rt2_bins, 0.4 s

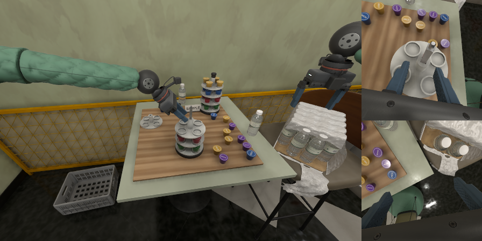R 669 -399 302, 0 0 -100, 0 -100 0, 110. L 666 69 212, 12 -66 -74, -98 -18 0, 44. Base. Camera 147 11 567, 80 11 -59, 14 -99 0

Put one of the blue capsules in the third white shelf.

0 129 128 127 128 128 128 0 177 142 118 136 130 152 117 128 128 128
